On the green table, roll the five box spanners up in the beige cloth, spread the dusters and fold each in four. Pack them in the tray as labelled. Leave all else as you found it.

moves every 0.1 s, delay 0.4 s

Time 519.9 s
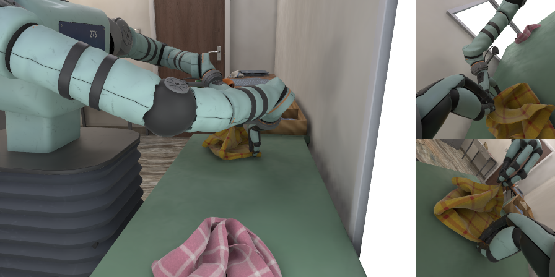C517 R528570450499600508493492599003t514534602i517547604m504550604e481522373 L511548470520594472445534576000t514464603i518457604m504456605e451507561

hold
R499500499t500496501i500503501m500502501
Rt500494501i501504501m500503501
Rt500494501i501505501m500504501
Rt499494501i500505501
Rt499494502i500505501
R498501499t499494502m500502501
Rt499493502
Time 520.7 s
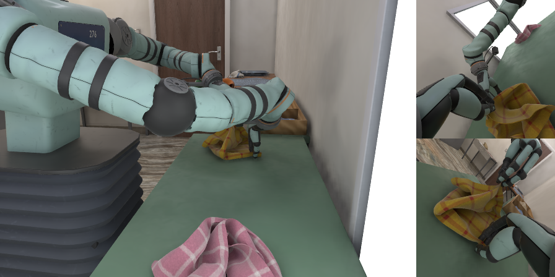C517 R528569450499600508493492599010t513529603i518551605m504552604e481522373 L511548470520594472445534576000t514464603i518457604m504456605e451508561

Rt500497501i500499500m500500501
R499501499t500501500i500497499m500499500
Rt501506498i500494498m500498499
Rt501511497i500492498m500496499
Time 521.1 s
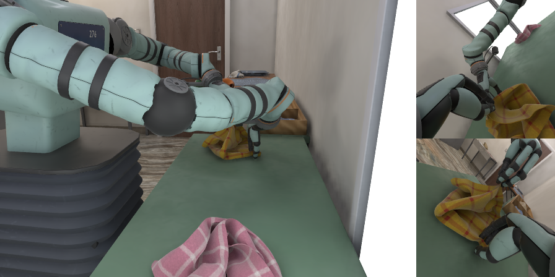C517 R528569450499600508493492599014t512528604i518555606m504554605e481522373 L511548470520594472445534576000t514464603i518457604m504456605e451508561

R499500499t501512496i500492498m500496499
hold
Rt501507497i499495498m500497499
hold
R499500499
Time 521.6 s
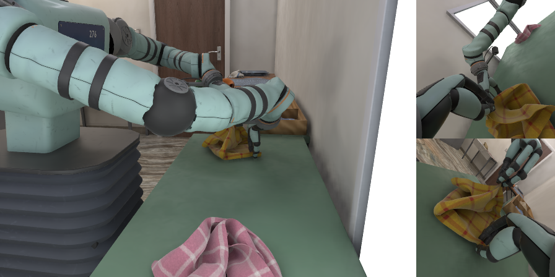C517 R528569450499600508493492599002t513535602i518548604m504551604e481522373 L511548470520594472445534576000t514464603i518457604m504456605e451508561

Ri500495498
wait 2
R498500499t501507498
hold
R499500499
Rt501508497i500494498
hold
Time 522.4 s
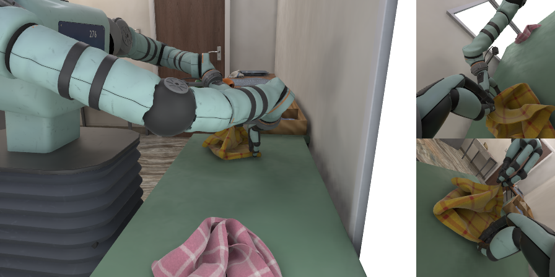C517 R528570450499600508493492599000t513535602i517547604m504549604e481522373 L511548470520594472445534576000t514464603i518457604m504456605e451508561

hold
R498496497500502500500
R498492495500504500500
R498489495500504500500m500497499
R497487495501504499500
R497488495501504499500
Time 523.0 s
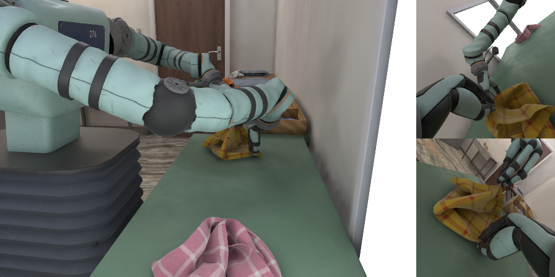C517 R528569450499600508493492599000t513536602i518547604m504550604e481522372 L511548470520594472445534576000t514464603i518457604m504456605e451508561

R498489495500503500500
R498493497
hold
hold
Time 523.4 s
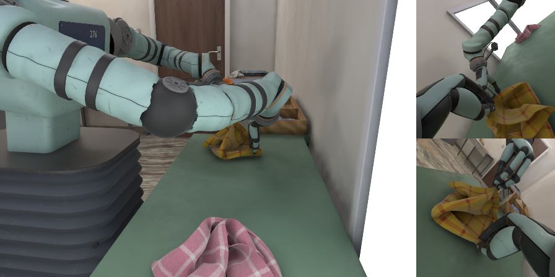C517 R528565448501600509500491600000t513536602i518547604m504549604e481521366 L511548470520594472445534576000t514464603i518457604m504456605e451507561

R499498499
hold
R499494494500505500500 L501495499500499500500
R498487487500512500500 L506490498502496501500
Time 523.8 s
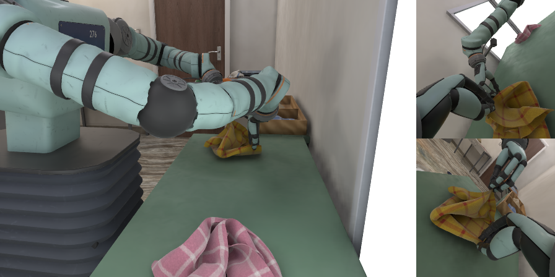C517 R527563447501600509502491600000t513536602i518547604m504549604e481520365 L511548470520594472445534576000t514464603i518457604m504456605e451507561

R497482483500515500500 L508487497503494502500
R498481482500516500500 L508486497503494503500
R498482483501516500500 L509487498503494502500
R497482483501516501500 L509487498503494502500
R497482483500516501500 L509487498502494502500
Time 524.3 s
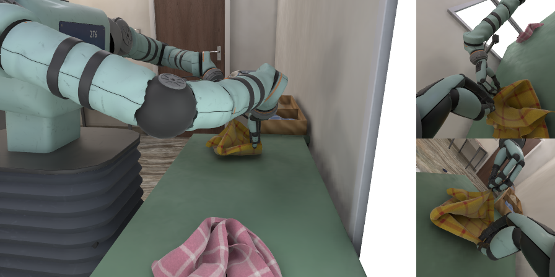C517 R527560444502600508514492599000t513536602i518547604m504549604e481518357 L513546470520595475441532574000t514464603i518457604m504456605e454508560

R498482483500516500500 L509487498502494502500
R498481483500516500500 L509487498503494502500
R497481482500516501500 L508487497503494502500
R500484482500516501500 L510488496502494502500
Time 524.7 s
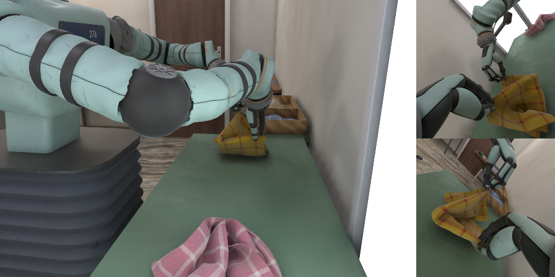C517 R527552436503600508538491592000t513536602i518547604m504549604e480514347 L518541469518596480434527570000t514464603i518457604m504456605e459506558

R503487483500515500500 L511491494502493501500
R505488483500515500500 L512492493501492501500
R505488483500515500500 L513492493501492501500
R505489482499515500500 L513492492501492501500
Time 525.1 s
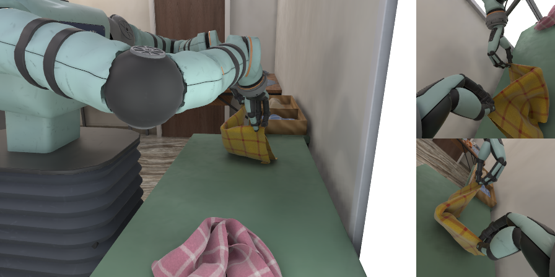C517 R526545429505600507560491580000t513536602i518547604m504549604e478508340 L522536468516598486426522564000t514464603i518457604m504456605e466505555

R504489483499515500500 L512493492501492501500
R505488483500515500500 L512493492501492501500
R505488483500515500500 L512492492501492501500
R505489483500515500500 L512492492501492501500
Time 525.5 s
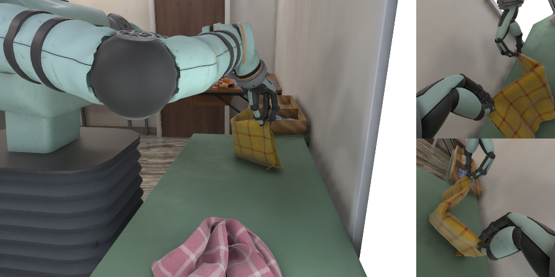C517 R529540421507600506577491564000t513536602i518547604m504549604e477505336 L528533466515598489419519555000t514464603i518457604m504456605e474506550

R505489483500515500500 L512493493501492501500
R505491485500515500500 L512495493501492501500
R506493487499515500500 L512497493501493501500
R507495489499514499500 L512499494501494501500
